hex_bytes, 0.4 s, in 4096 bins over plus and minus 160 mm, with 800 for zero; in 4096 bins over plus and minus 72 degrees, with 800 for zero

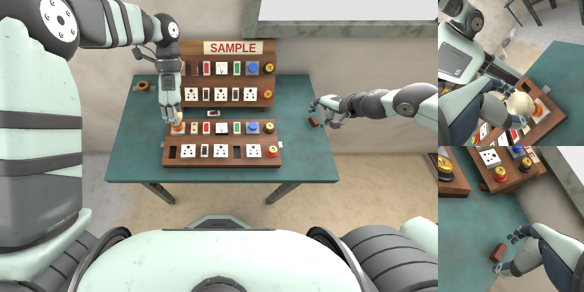R 338 532 380, 0 100 0, -29 0 96, 53, tips 13 6 104, 20 72 106, 5 72 105, -8 34 56. L -136 444 336, 1 100 0, -3 0 100, 49, tips 13 -9 104, 20 -70 105, 5 -70 106, -8 -36 47. Base. Head 0 63. Camera 571, 0 89 45, 100 0 0

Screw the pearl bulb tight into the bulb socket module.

8058037FF8008008005648008008008008008008008008008008008008137FD8007F480331044B7FB83A8008017CF8008017C27FF80081E854800800800800800
